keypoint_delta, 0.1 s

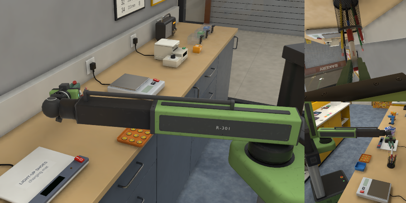R -331 590 1298, 10 13 99, -99 7 9, 16. Camera 785, 0 46 89, 100 0 0

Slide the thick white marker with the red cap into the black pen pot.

R501518519484534495515531492
